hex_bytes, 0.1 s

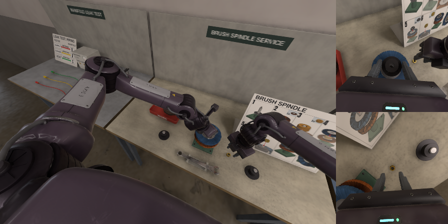R 335 634 267, 4 99 10, 37 8 -93, 38. L 220 549 354, 56 76 33, 51 0 -86, 56. Base. Camera 706, 0 77 64, 100 0 0

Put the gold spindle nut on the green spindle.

8157FE8557C07C77E0A7480080080080080080097F800800800
